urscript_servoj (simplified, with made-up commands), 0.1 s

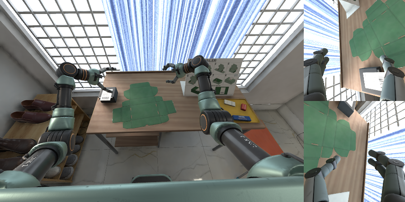R joints 47 4 59 45 -77 -27, 740 -124 1014, 43 64 -64, 72 18 67, 68, tips 0 -44 146, 12 42 147, -12 42 147. L joints 36 20 79 58 -84 -21, 677 232 1034, 45 -62 -64, -73 16 -66, 126, tips 0 73 145, 12 -72 147, -12 -72 147. Torso joints 758. Base. Head -2 52. Camera 130 -2 1513, 61 -2 -79, -3 -100 0
right: servoj([0.8162, 0.0707, 1.0269, 0.7832, -1.3489, -0.4747])
right: rq_move(117)
right: set_thumb([0.000, -0.044, 0.146])
right: set_index([0.012, 0.042, 0.147])
right: set_middle([-0.012, 0.042, 0.147])
left: servoj([0.6228, 0.3437, 1.3714, 1.0209, -1.4723, -0.3685])
left: rq_move(0)
left: set_thumb([0.000, 0.073, 0.145])
left: set_index([0.012, -0.072, 0.147])
left: set_middle([-0.012, -0.072, 0.147])
set_torso([0.758])
set_base([0.000, 0.000, 0.0000])
set_head([-0.0347, 0.9073])

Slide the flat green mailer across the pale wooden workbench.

right: servoj([0.8177, 0.0701, 1.0368, 0.7804, -1.3572, -0.4662])
left: servoj([0.6255, 0.3458, 1.3791, 1.0216, -1.4793, -0.3604])
set_torso([0.733])
set_base([0.000, 0.000, 0.0002])
set_head([-0.0353, 0.9092])
